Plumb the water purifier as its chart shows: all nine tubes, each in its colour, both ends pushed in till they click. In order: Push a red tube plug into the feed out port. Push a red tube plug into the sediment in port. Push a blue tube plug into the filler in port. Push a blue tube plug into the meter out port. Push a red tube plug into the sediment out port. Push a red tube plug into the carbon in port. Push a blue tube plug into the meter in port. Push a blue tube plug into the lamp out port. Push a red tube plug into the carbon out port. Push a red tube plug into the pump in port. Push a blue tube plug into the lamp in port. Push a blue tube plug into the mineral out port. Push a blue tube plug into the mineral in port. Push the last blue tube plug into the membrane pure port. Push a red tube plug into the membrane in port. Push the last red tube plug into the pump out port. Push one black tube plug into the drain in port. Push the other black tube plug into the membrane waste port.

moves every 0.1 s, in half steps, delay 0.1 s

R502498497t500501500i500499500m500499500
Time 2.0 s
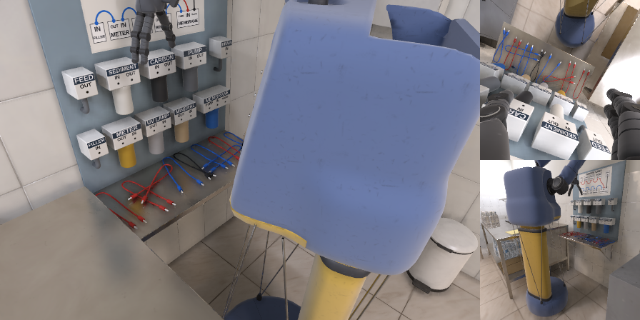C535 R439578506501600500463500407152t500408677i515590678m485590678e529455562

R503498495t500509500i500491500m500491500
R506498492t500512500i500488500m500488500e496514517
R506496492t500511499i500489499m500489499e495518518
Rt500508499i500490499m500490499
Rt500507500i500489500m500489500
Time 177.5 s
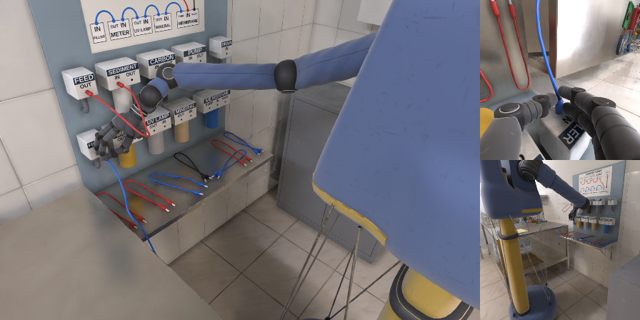C535 R389667485438570464449429450003t500484676i515506678m485514678e550605531

R503498495t500509496i500496497m500494498
Rt500498499i500508499m500503499
Rt500491500i500517500m500509500
Rt500490500i500517500m500510500
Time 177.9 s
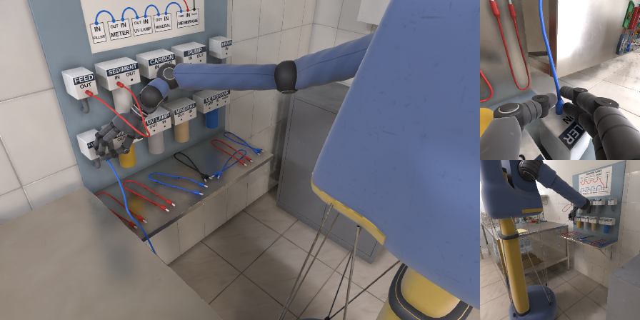C535 R389667485438570464450429450011t500482676i515513677m485517677e551605531

Rt500491501m500508501
Rt500497500i500505500m500503500
Ri500501500
hold
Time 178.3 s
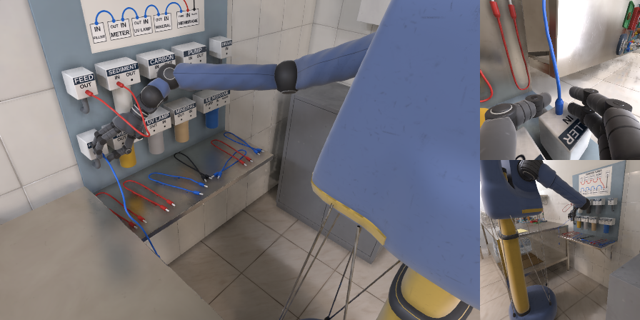C535 R389667485438570464450429450028t500474676i515525678m485524678e551605531

hold
R502496497t500499500
R512490496
R524484497498502499500t500498500i500502500m500502500
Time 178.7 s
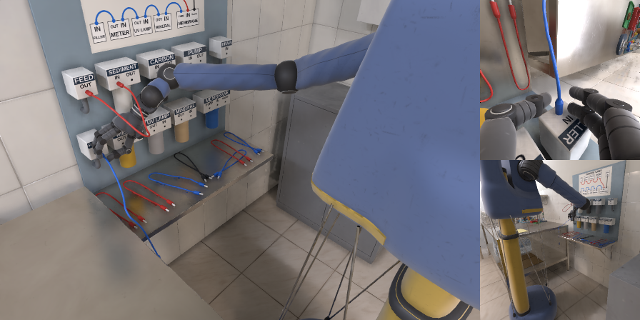C535 R390666485438570464450429450028t500474676i515525678m485524677e551605531

R549482492490506500500e546520524
R572486486480512501500t500498500i500503500m500503500
R597500478470522501500
R611512468458530501500t500497500i500502500m500503500e635600507
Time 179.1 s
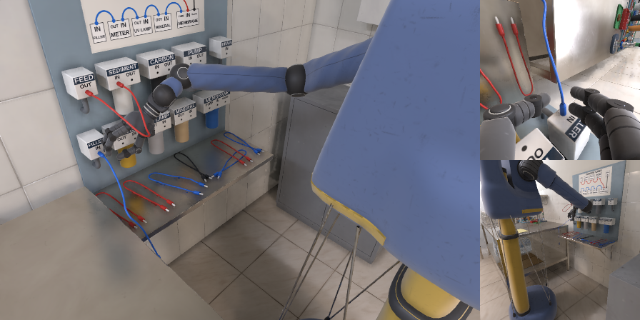C535 R404663482434565462446424464033t500472676i515527678m485527678e567615537

R618526461450534502500e652582518
R616532457446536505500t500497500i500502500m500502500e655548532
R618536454445538504500e651526537
R619538452445538504500i500502500m500502500e643518531
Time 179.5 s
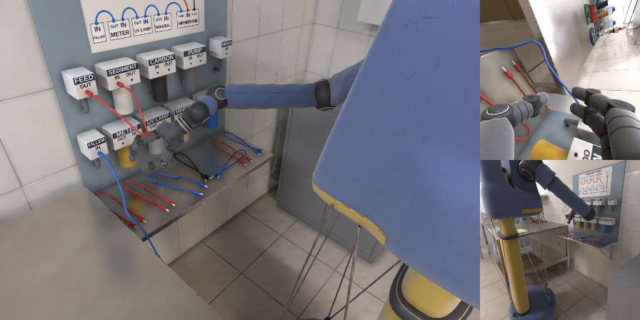C535 R425668476425552460442418502038t500469676i515529678m485529678e590626540

R605544452447536503500e626532506
R588548456452534504500e616560467
R570566453453534502500e602584434
R552582451455534499500e584592412
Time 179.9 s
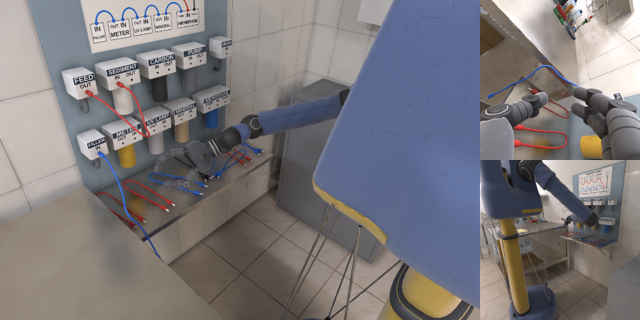C535 R446677467414538465449427545040t500468676i515531678m485531678e617633542

R537598445455536496500e566594395
R526608443456536494500e552592383
R522618442456536494500e543588375
R520620441456538494500e535582369
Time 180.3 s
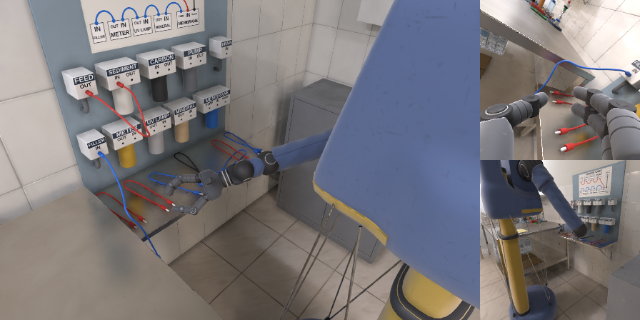C535 R453697456409532475461449577040t500468676i515531678m485531678e631651522

R518620445458538494500e527572366
R514616447460536492500e518562370
R501616455462532491500e500552379
R486618467464526493500e479542392
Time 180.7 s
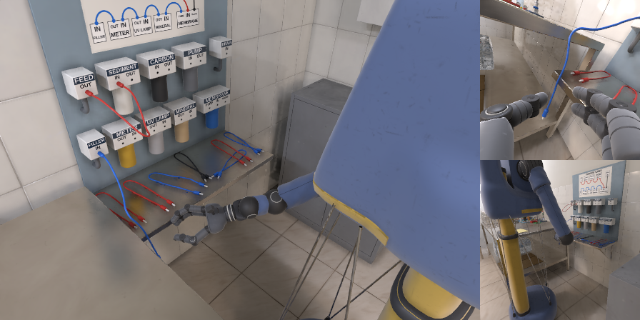C535 R456725445406532490483481597040t500468676i515531678m485531678e636668490

R471612478467522492500e462530409
R466596489474516492500
R468574493481512492500
R481550497487508494500
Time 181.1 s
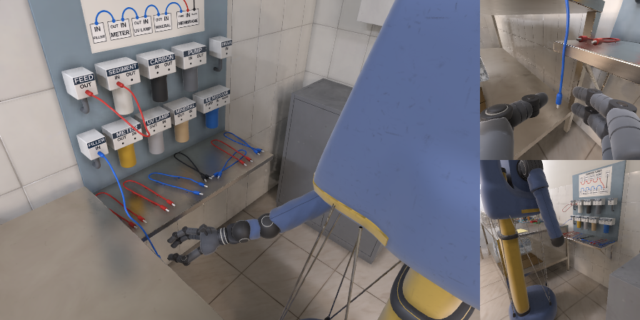C535 R450744443406535494494500600040t500468676i515531678m485531678e630673477

R489524495
R497508498498502499500
hold
hold
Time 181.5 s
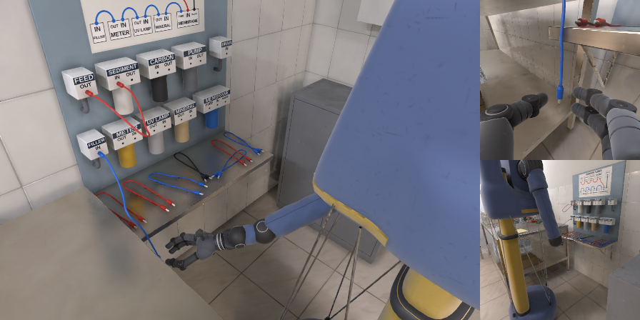C535 R449749442407536495497504600040t500468676i515531678m485531678e626674471

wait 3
R500498500
hold
hold
R498500499i500499500
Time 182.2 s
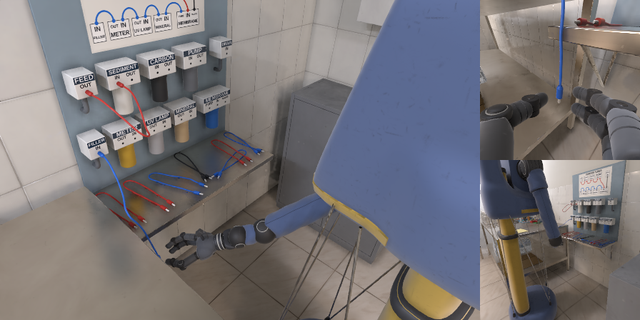C535 R449749442407536496497504600040t500468676i515531678m485531678e626674471

R492502497t500501500i500498500m500499500
R486502495501500498500t500504499i500496499m500497499
R476506496t500504500i500496500m500496500
R466510496i500495500e461498500
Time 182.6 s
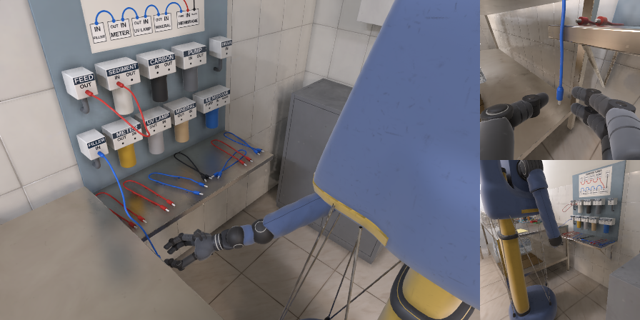C535 R446749442407536496497504600036t500470676i515528678m485529677e624674471

R463510494499500497500t500503501m500497501e458496498
R469508496t500503501i500496501m500496501
R478506497t500504500i500495500m500496500
R485504497t500505500i500495500m500495500
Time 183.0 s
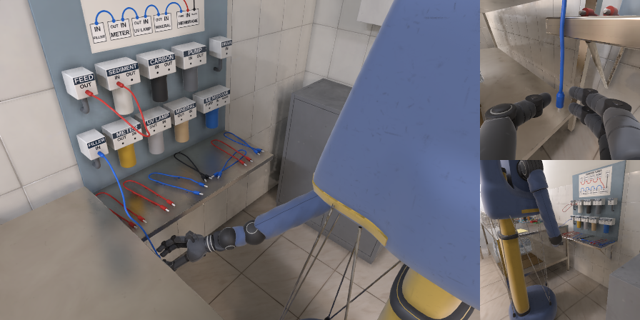C535 R440752442407537496497504600028t500474677i515524678m485525678e616673470

Rt500505500i500494500m500495500
Rt500505500i500495500m500495500
Rt500505500i500495500m500495500
Rt500505500i500494500m500495500
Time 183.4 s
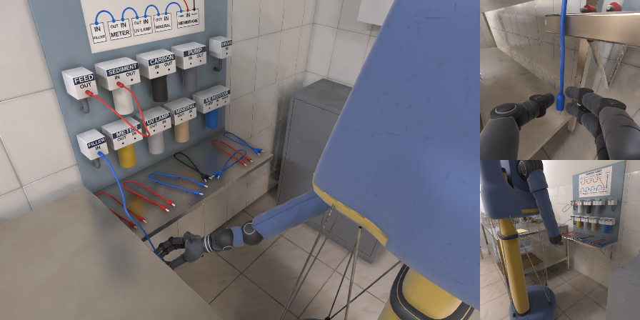C535 R438752442407538496497504600014t500481677i515516678m485519678e614673469

Rt500505500i500494500m500495500
Rt500501500i500494500m500495500
Rt500504499i500497499m500497499
Rt500509497i500493497m500494498
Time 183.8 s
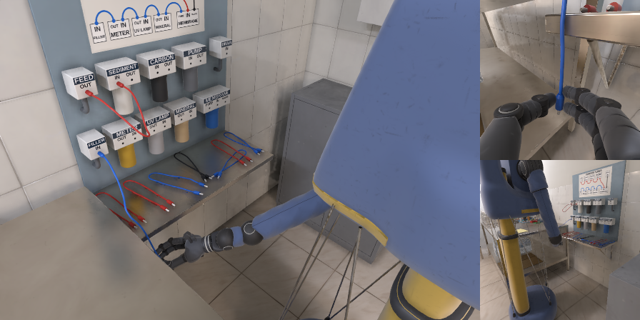C535 R438752442407538496497504600010t500482677i515513679m485516679e614673469

R501496498502498501500t500514495i500491496m500491496
R506486499507494500500t500517493i500487495m500487495
R513472499514490500500t500517493
R527446499526480501500
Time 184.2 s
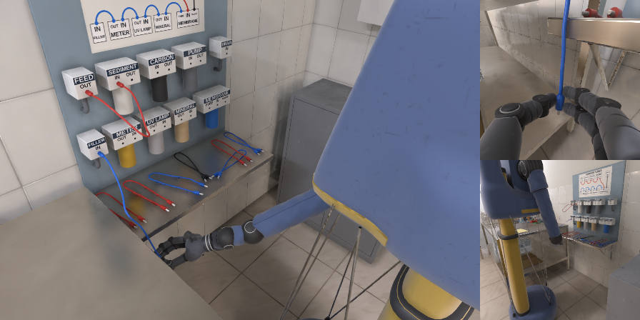C535 R440750442408538494493499600007t500484677i515512679m485515678e616673472

R538422497538470501500i500487494e538476601
R548400501549460502500m500487495e537460631
R548388501557454502500e529446643
R537382513558450500500e509430651
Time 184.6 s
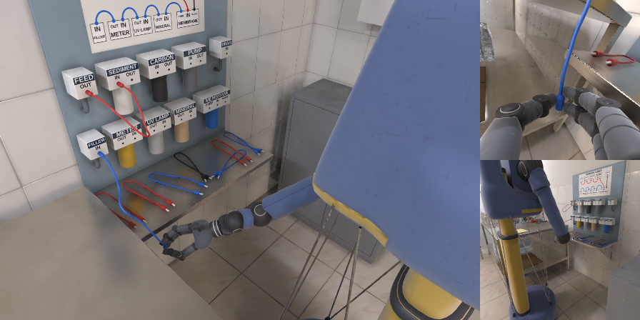C535 R448734442410540485473472592007t500484677i515512678m485515678e622669488

R519384525557448498500e485422647
R497388544557448495500e474432613
R479390560557446495500e466448576
R469390568556444492500e449460550
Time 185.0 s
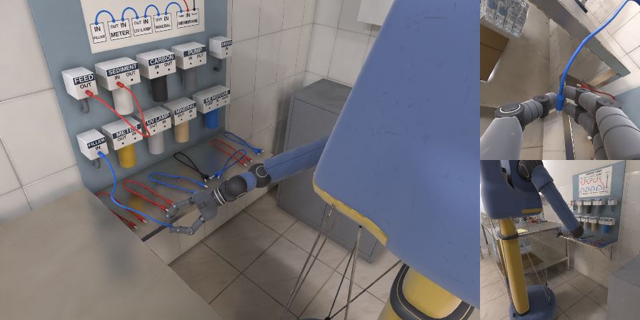C535 R451711449418550473445441559007t500484677i515512678m485515678e622655515

R465392573554444491500e428464536
R464400567550448490500e414468524
R467410560546454492500e405456530
R465416556544458491500e394428554
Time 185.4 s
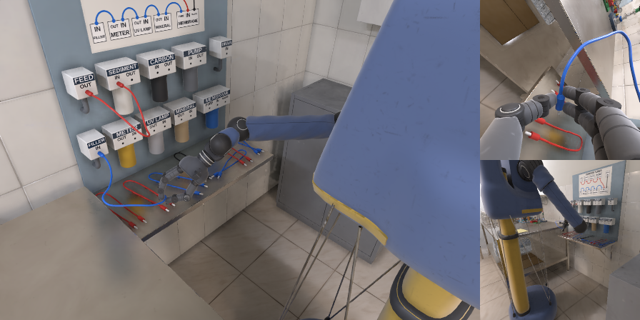C535 R444689465433567467428430505007t500484677i515512678m485515678e606646524

R458422559542460492500
R449426562540462491500
R433436563539462492500
R417442569539464492500
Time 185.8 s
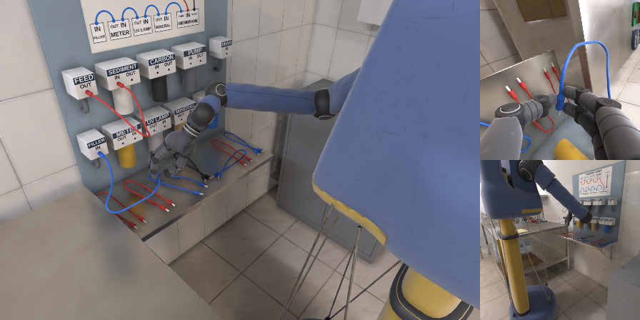C535 R433675478444578471430437465007t500484677i515512678m485515678e583626536

R409452571534468492500
R408458568532472492500
R419470559526478493500
R435478546522484496500
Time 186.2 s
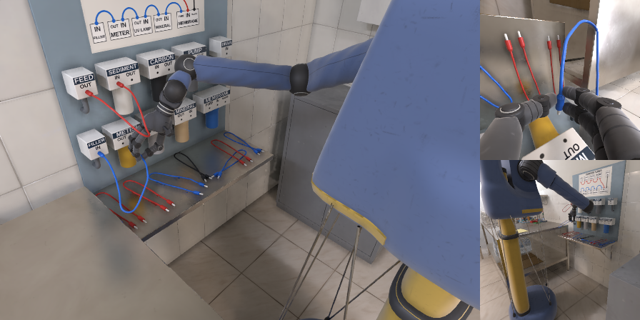C535 R415668493453586478438451439007t500484677i515512678m485515678e560606538

R456486533517490497500
R474492516511494498500
R489496505
R496496499
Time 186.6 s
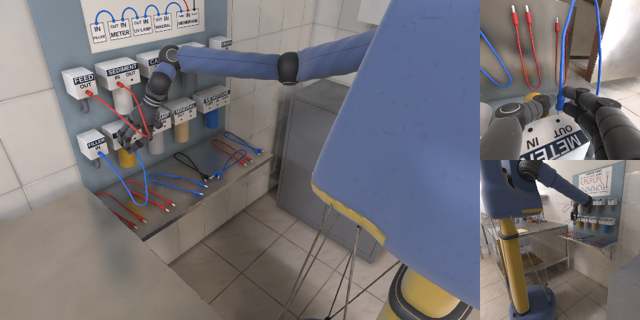C535 R408666498456588482441457432007t500484677i515512678m485515678e552599537

hold
R499498497
hold
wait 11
R495498504502500501500
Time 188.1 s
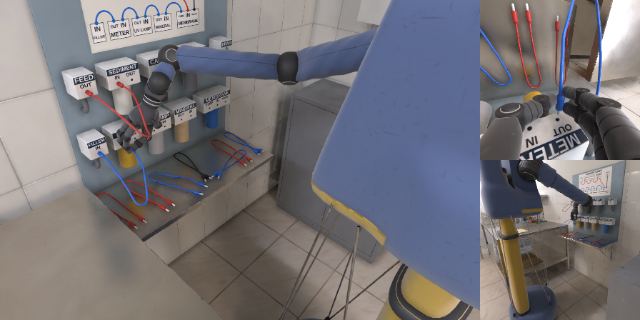C535 R408666498456588483441457432007t500484677i515512678m485515678e552599536

R491500510
R489500509
R492498504
R494496501
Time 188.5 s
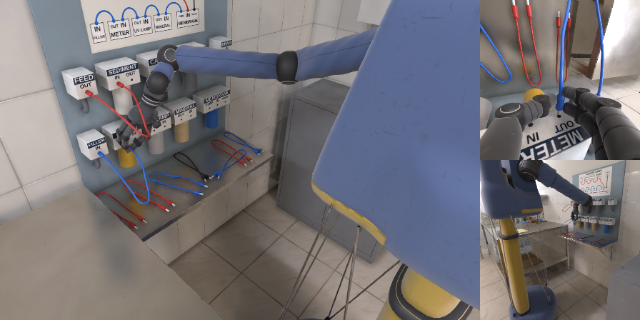C535 R406667500455588483441457432007t500484677i515512678m485515678e551598536

R493496503
R492498504
R492498504
R494498501
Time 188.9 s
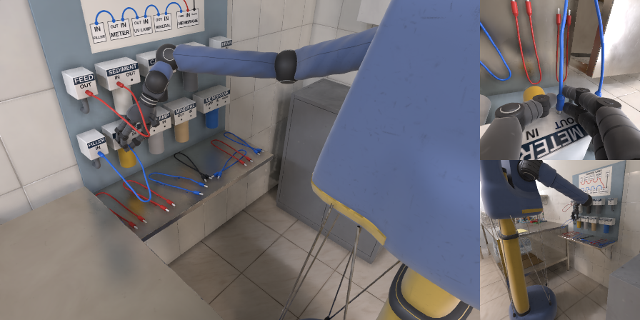C535 R405666502455588483441457432007t500484677i515512678m485515678e550597536

R497498501502500501500
hold
hold
hold
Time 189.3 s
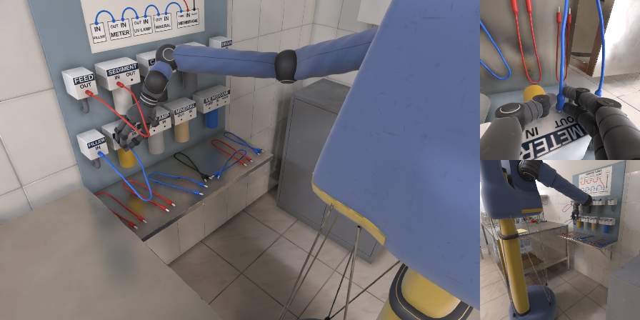C535 R405666502455588484441457431007t500484677i515512678m485515678e550597536

hold
R498498499
R496498502i500487495
Rt500511495i500492497m500492497
Rt500500498i500502499m500500499
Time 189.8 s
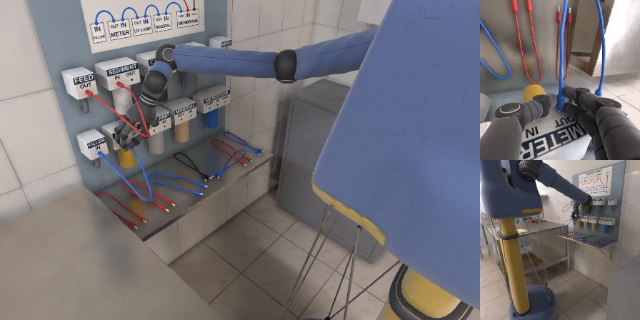C535 R404666502455588484441457431007t500484677i515512678m485515678e550597536

R499498497500500500500t500493500i500509500m500506500
Rt500492500i500510500m500507500
Rt500492500m500507500
Rt500497500m500503500
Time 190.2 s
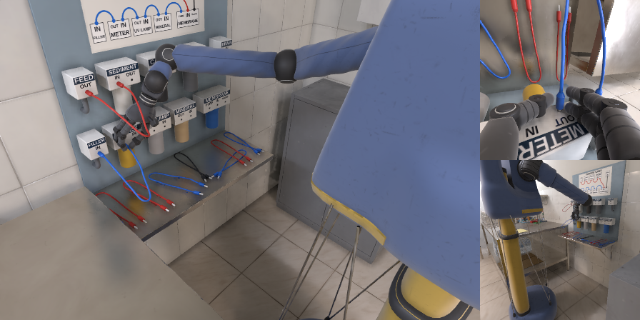C535 R404667503455588483441457432021t500478677i515521678m485521678e549597536

Ri500501500
R501498496t500501500m500499500
R509500487502504504500i500499500
R516502480504508508500t500504500i500495500m500496500
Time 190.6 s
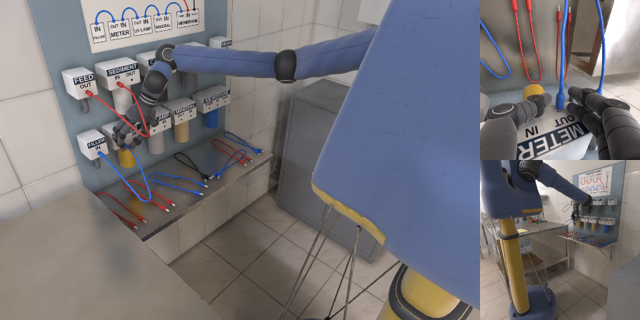C535 R404667502454587484441457432024t500476676i515523678m485522678e551598536

R514502483504506508500t500505500i500494500m500495500
Ri500494500m500495500
Rt500505500i500494500m500495500
Rt500505500i500494500m500495500
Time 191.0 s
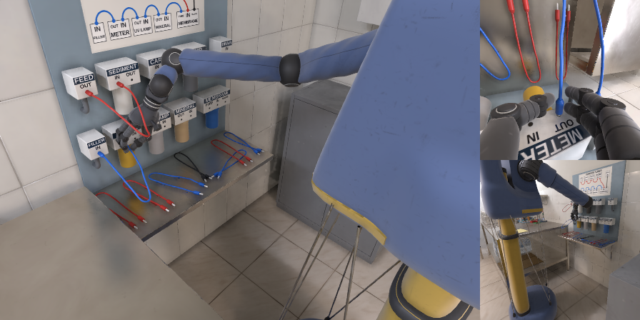C535 R406667500451586487441456433014t500481676i515517678m485518678e554601537

Rt500505500i500494500m500495500
Rt500499500i500494500m500500499
Rt500499500i500494500
Ri500493499m500500499
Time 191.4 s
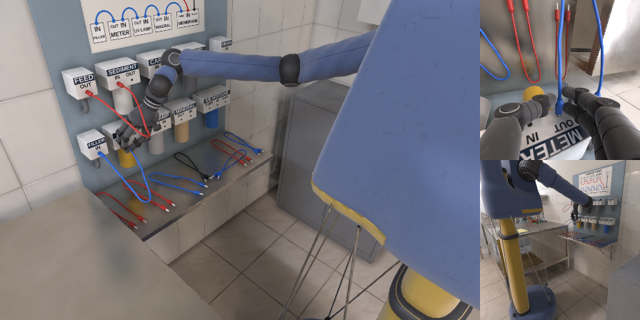C535 R406667500451586487441456433009t500483677i515511679m485516678e554601537

R501498496i500493499
Rt500504499i500496498m500498500
Rt500508497i500494497m500495499
Rt500512496i500491496m500493498
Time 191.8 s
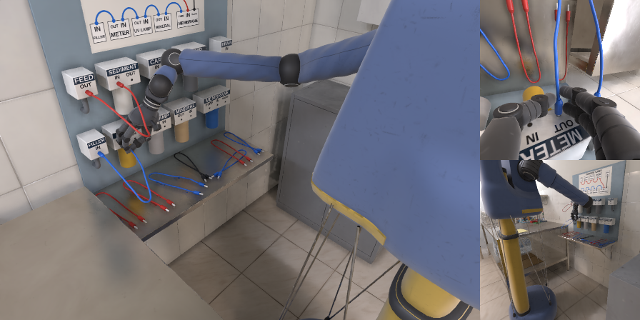C535 R406667500451586487441456433007t500482677i515508679m485515678e554601537

Rt500508497i500493497m500496499
hold
Rm500496498
hold
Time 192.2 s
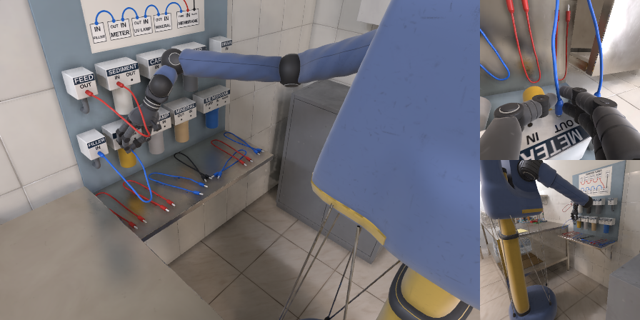C535 R406667500451586487441456433005t500484677i515508679m485515678e554601537

hold
hold
R499498497498500499500
R498494499493502493500t500508497i500492497m500495499
R496492499489502488500t500509496m500494498
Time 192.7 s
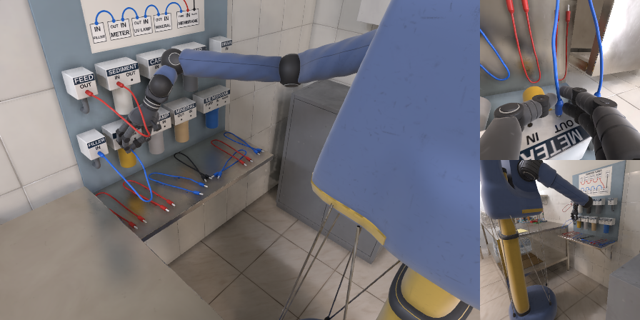C535 R406667500451586487441456433005t500484677i515508679m485515677e554601537

R493492503492502490500t500507497i500493497m500495499
R490494508t500509496i500492496m500494498
R488496511t500511496i500491496m500493498
R488496511t500512495i500490495m500492497
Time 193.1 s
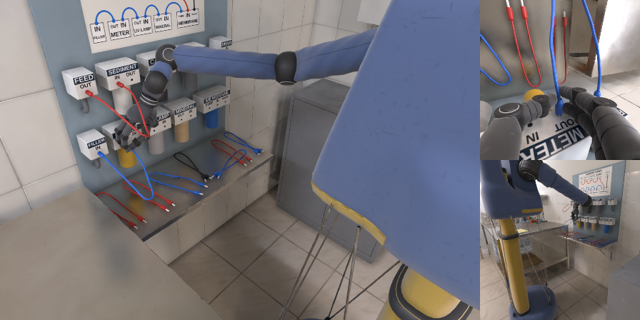C535 R405666500456588483437456436004t500484676i515507678m485515678e550598535

R489498509t500513494i500489495m500491496
R491498506t500515494i500488495m500489496
Ri500488494
hold
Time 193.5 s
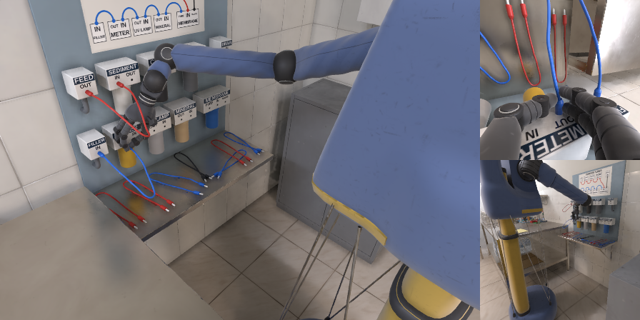C535 R404666502456588482437456436004t500484676i515507678m485514677e548597534

hold
R498498499
R503498495
Rt500509496i500495497m500494498
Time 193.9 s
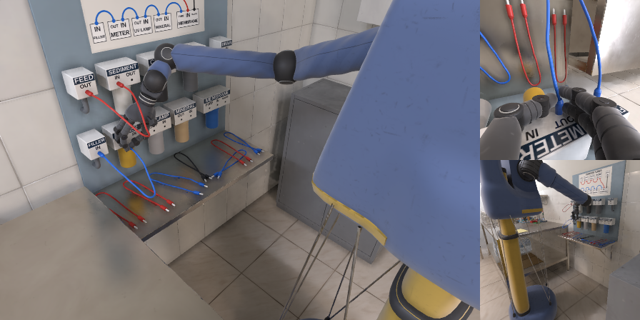C535 R404666501456588483437456436004t500485676i515507678m485514678e549598535

Rt500498499i500508499m500503499
Rt500491500i500516500m500509500
Rt500490501i500516500m500509501
Rt500491501m500508501
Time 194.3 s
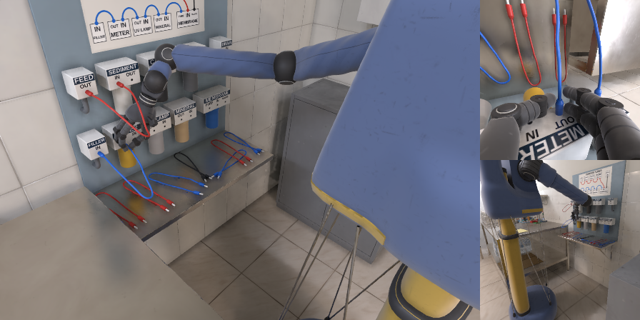C535 R405666501456588483437456436016t500480676i515517678m485520677e549598535

Rt500496500i500505500m500503500
Rt500499500i500501500m500501500
hold
hold
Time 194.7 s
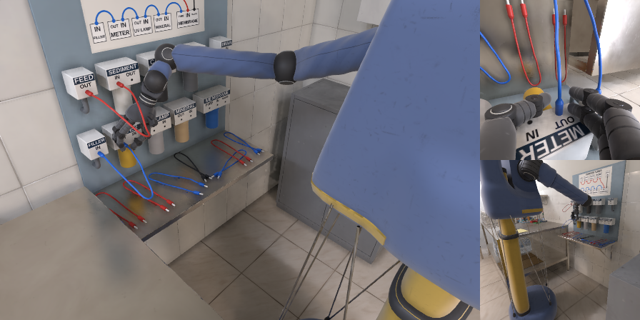C535 R405666501456588483437456436028t500474676i515524678m485524678e549598535

hold
hold
R501496496
hold
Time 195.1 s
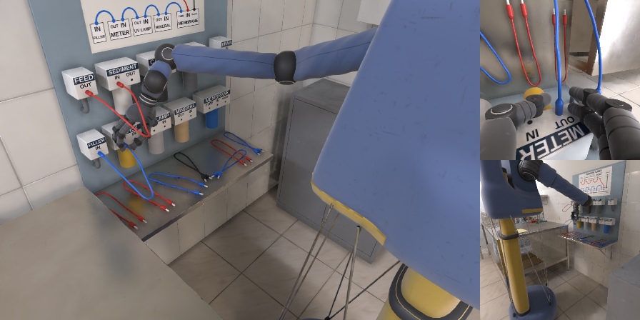C535 R405666501456588483437456436028t500474676i515524678m485524678e549598535

hold
hold
R511488495500498500500t500502500i500499500m500499500
R523478491500496500500t500505499i500497499m500497499
R544470489503486499500t500502500i500499500m500499500
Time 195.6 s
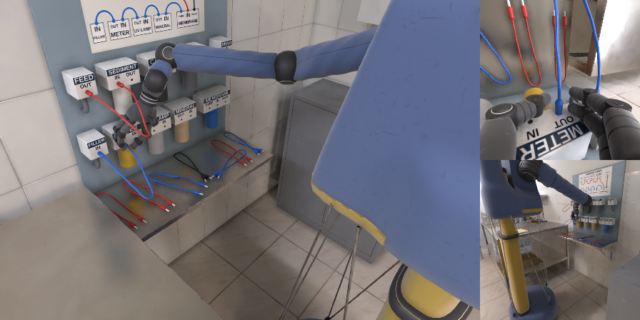C535 R407664501456588482438456435025t500476676i515524678m485524678e551598536

R563468485508472498500t500505498i500496499m500496499e528482533
R582472478513454499500t500498501i500500501m500500501e534458550
R597480471516438498500e535434560
R604490471517428497500t500497501e531414562
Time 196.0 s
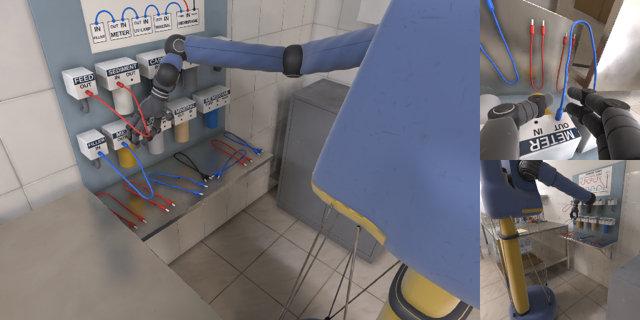C535 R420659497460589479455461420022t500478676i515522678m485522678e556594543

R605498470519422496500e521418551
R597508467519420496500e510420538
R588518466519418496500e499434523
R573530467518420498500e490458508
